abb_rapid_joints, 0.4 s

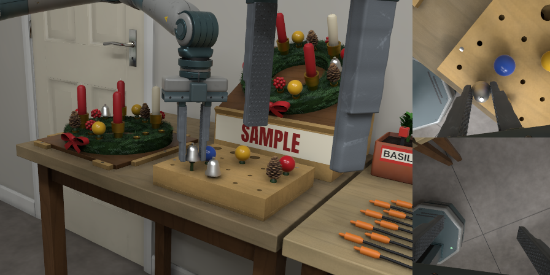R joints -19 124 26 120 -60 77 -140, 456 -394 268, 0 0 -100, 0 -100 0, 128. L joints 105 28 -113 110 -82 71 -22, 558 112 81, 0 0 -100, 99 -15 0, 32. Torso joints 613. Base. Camera 244 -697 358, 38 89 -26, 92 -38 4
T_ROB_R: MoveAbsJ [-18.9,124.4,25.8,120.0,-60.0,76.8,-140.0], vmax, fine, tool0;
T_ROB_R: g_MoveTo 128.0;
T_ROB_L: MoveAbsJ [105.1,28.5,-113.3,109.5,-82.4,70.8,-21.8], vmax, fine, tool0;
T_ROB_L: g_MoveTo 32.0;
Set_torso [613.4];
Set_base [0.0,0.0,0.0];

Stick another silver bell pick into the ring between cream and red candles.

T_ROB_R: MoveAbsJ [-18.9,124.5,25.9,120.1,-59.9,76.8,-139.9], vmax, fine, tool0;
T_ROB_L: MoveAbsJ [109.3,33.4,-112.8,111.3,-78.9,73.5,-25.8], vmax, fine, tool0;
T_ROB_L: g_MoveTo 0.0;
Set_base [0.0,0.1,0.0];
